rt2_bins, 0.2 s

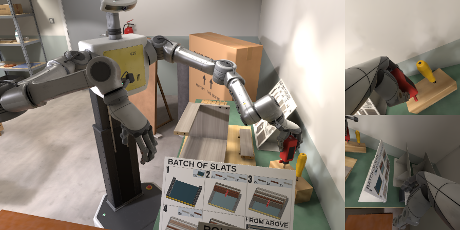R 649 -293 1107, -18 1 -98, 97 17 -17, 79, tips 11 3 134, 25 99 136, 7 99 135, -11 99 132. L 835 308 909, 1 5 -100, -51 -86 -5, 39, tips 14 -25 133, 23 -80 136, 6 -80 136, -12 -66 130. Base. Camera 1166 -596 1509, -68 58 -45, 66 75 -3

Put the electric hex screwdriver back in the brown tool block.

0 128 128 128 128 128 128 60 128 128 128 128 128 128 128 128 128 128 128 128 128 128 128 128 128 128 159 128 129 128 128 127 128 128 127 128 128 126 128 128 128 128
